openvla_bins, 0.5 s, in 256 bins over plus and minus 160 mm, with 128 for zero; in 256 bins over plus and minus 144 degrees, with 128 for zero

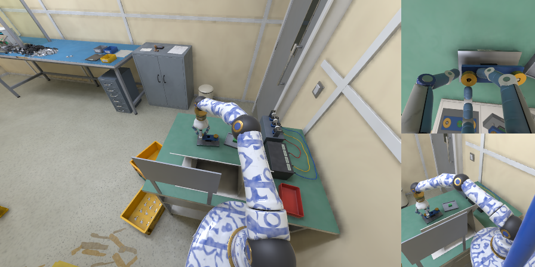R 3 8 920, 0 66 75, 84 41 -36, 38, tips 0 -27 147, 24 13 147, -23 13 146. Base. Head 11 49. Camera 768, 0 -66 -75

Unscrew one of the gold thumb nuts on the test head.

128 128 127 128 127 127 50 128 132 128 124 126 127 131 126 128 128 128 128 128 128
